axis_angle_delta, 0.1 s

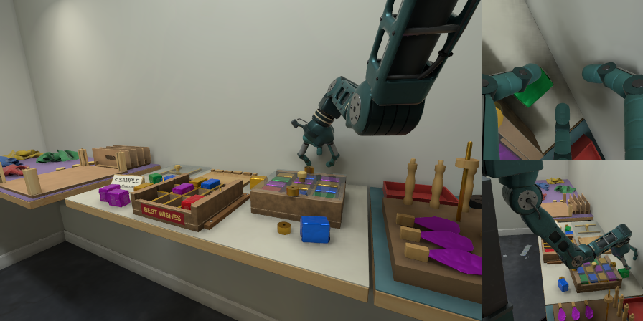R 624 -147 94, 47 -28 -83, -8 -96 28, 54, tips 0 -36 153, 29 17 152, -31 18 153. Base. Camera -85 222 261, 97 -13 -21, -15 -99 -4

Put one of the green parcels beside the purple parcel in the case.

position: 0.0 0.0 -0.3; rotation: 0.70 0.71 0.00 0.8; gripper: 5.7; thumb: 0.0 0.0 0.0; index: 0.4 0.2 0.1; middle: 0.1 0.0 0.0
base: 0.0 0.0 0.0
